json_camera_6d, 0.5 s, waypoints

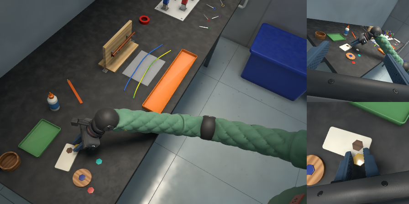R -308 175 1074, -67 55 50, -27 -81 52, 22. L -223 435 640, -21 -78 59, 97 -22 5, 110. Camera 1054, 11 -56 -82
{"right": {"position": [-0.308, 0.175, 1.074], "rotation": [-0.691, -0.214, -0.691, -0.270, -0.810, 0.521], "gripper": 0.022}, "left": {"position": [-0.223, 0.435, 0.640], "rotation": [-0.090, -0.588, -0.804, 0.974, -0.220, 0.052], "gripper": 0.110}}

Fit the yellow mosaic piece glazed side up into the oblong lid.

{"right": {"position": [-0.339, 0.184, 1.074], "rotation": [-0.695, -0.223, -0.684, -0.257, -0.811, 0.525], "gripper": 0.019}, "left": {"position": [-0.223, 0.435, 0.640], "rotation": [-0.088, -0.588, -0.804, 0.974, -0.219, 0.053], "gripper": 0.110}}
